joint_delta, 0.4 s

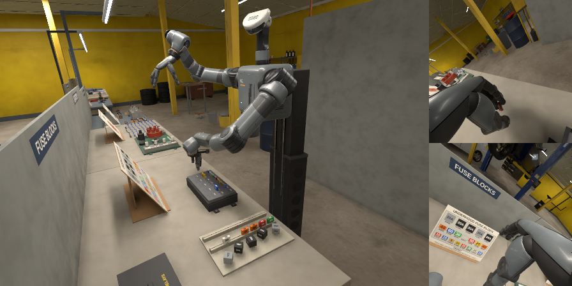R joints 70 71 -27 110 -105 100 -133, 505 -161 547, 0 0 -100, 100 0 0, 96, tips 17 -13 122, 29 106 123, 6 107 125, -18 107 121. L joints 47 14 -80 84 75 -41 -39, 374 -192 45, -3 -11 -99, 28 95 -11, 23, tips 17 -27 124, 25 -67 125, 6 -67 125, -13 -41 66. Torso joints 806. Base. Camera 587 1027 626, -24 -91 -33, -96 28 -6

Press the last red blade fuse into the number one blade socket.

L497558518636363472714477t502480491i499511496m500510496r500500498 B500500500
